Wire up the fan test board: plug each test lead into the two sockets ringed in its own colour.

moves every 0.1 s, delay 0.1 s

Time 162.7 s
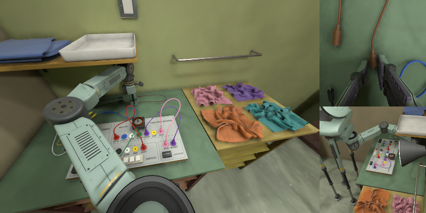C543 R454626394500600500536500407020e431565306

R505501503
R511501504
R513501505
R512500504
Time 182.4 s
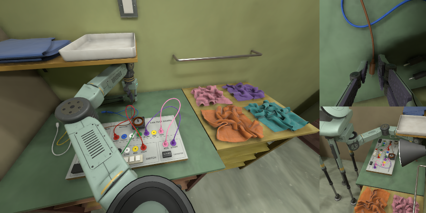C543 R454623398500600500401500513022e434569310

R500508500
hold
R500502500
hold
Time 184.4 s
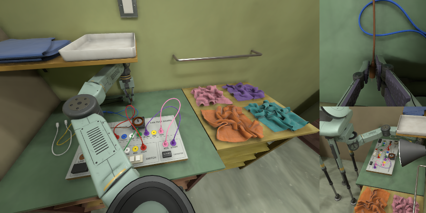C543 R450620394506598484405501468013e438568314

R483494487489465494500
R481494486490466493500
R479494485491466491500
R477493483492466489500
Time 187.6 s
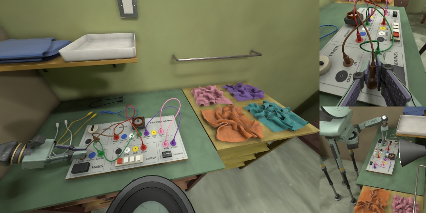C543 R418614300577557529535500406013e419601208

R500504500
R500502500500500501500
R499500500498500504500
R498499500497500508500e498484497
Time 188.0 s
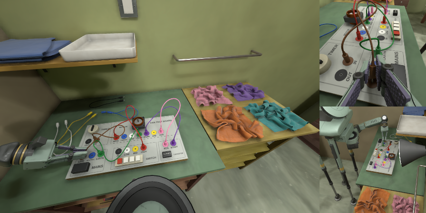C543 R418615300576559528535500406013e419601208

R496498499496499511500
R495498499495499513500
R495498499495500514500
R496499499495500514500
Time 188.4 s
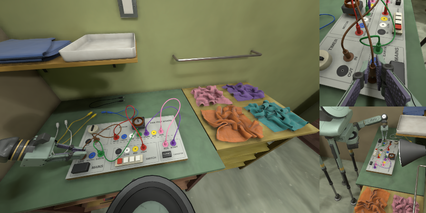C543 R417615299566571525535500406013e418595207

R496499499496500512500
R497500499497500510500
R498500500498500506500
R499500500
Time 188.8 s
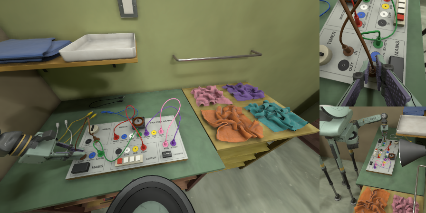C543 R416614299554582520535500406013e418588206

hold
hold
hold
R500500500500500500494
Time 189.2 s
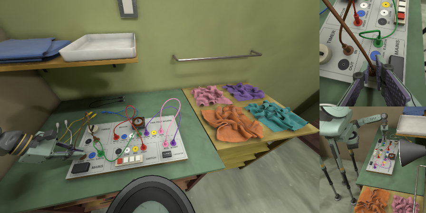C543 R416614299553582520535500406013e418587206

R500500500500500501494
R500501500500500501494
R500503500
R500505500
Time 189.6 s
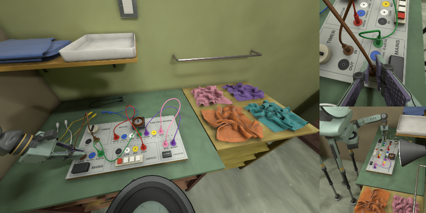C543 R416614299553583520535500406012e418587206

R500507500
R500508501
R500508501
R500510501
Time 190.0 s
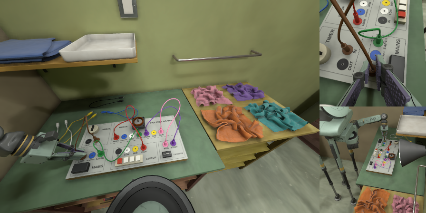C543 R416616299553583520535500406012e418588206

R500511501
R500512501
R500512501
R500514501
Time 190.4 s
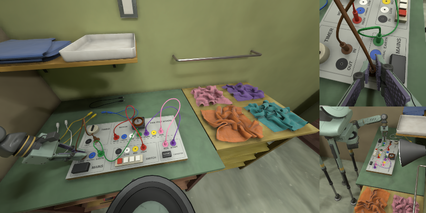C543 R415617299553582520535500406012e418589206

R500517501
R499501501500500500500
hold
hold
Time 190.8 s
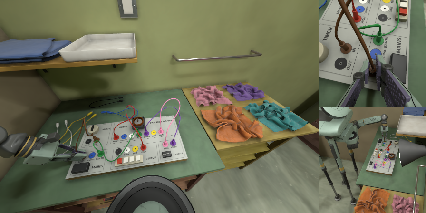C544 R416618299553582519535500406012e418589206

R500498500500500501500
hold
hold
R500500500500500500500
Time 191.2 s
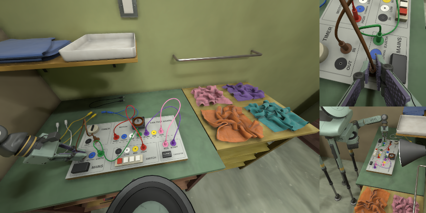C543 R416618299553583519535500406012e418589206

hold
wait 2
R500500500500500500514
R500499500
R500498500
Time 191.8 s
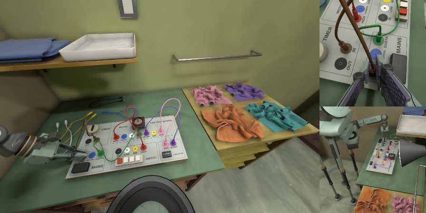C543 R416618299553583519535499406017e418589206

R500498500
hold
hold
R500499500
R497495498
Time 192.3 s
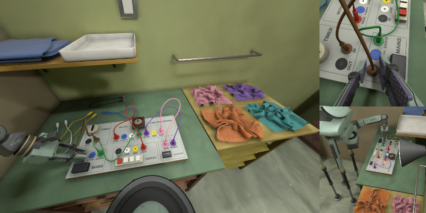C543 R416617299553583519535499406026e418589206

R493490497e500488498
R488482495501500500500e500475497
R482474494501500499500
R475464495501500498500
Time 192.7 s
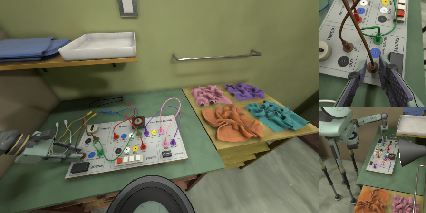C543 R413613298553583519535500406026e418583206

R469460500501500497500e491486520
R463464513502494496500e488487528
R459477528502486495500e489489530
R459492540502476496500
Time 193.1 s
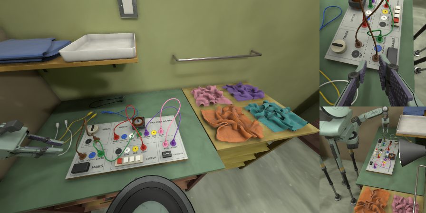C543 R401598298556580523537500407026e415577213

R464504546502469497500
R471512547502465498500
R477515545502464499500
R482517543503463499500
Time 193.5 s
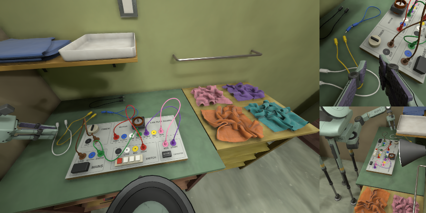C543 R384598318544576548575499433026e412576220

R487517540503463499500
R491517540503463500500
R495516540503462501500
R499516538503463501500e504473496
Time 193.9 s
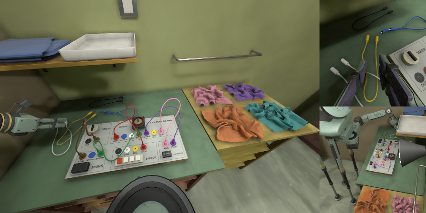C543 R380604333519575564596500472026e413577217

R503514536503464500500e503461506
R506513533502466500500
R510512531502468501500e502456526
R512511529502470501500e496479534
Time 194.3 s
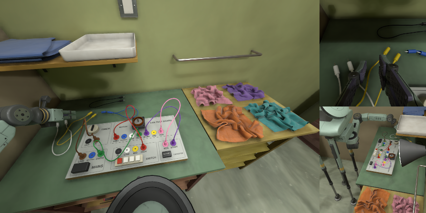C543 R379610347485573567598500522026e414563220

R515510531502469501500e491497542
R517509533501467501500
R521508535501465500500
R523507533500464499500
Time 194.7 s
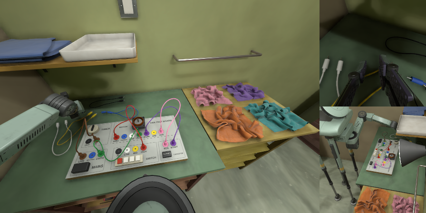C543 R385614360456572554579501562026e412557237

R526505532498463498500
R530504532497464497500
R534503532497464495500
R536503531498465492500
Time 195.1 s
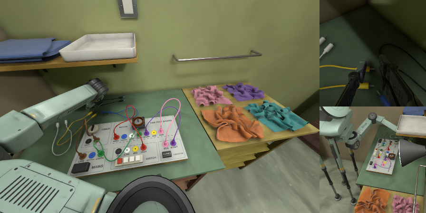C543 R394616373438574526538500592026e414557270

R539502530499466488500e536507572
R540501529500468486500e538508561
R541499527501472483500
R540501525503476481500
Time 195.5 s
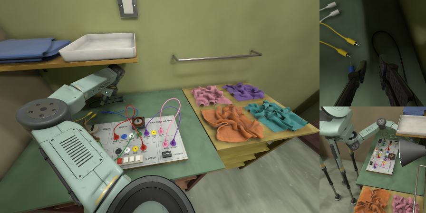C543 R412617388448585492485500599026e431562306

R534503523505483482500
R529504521506490484500
R521505516505496487500
R512506511503499492500
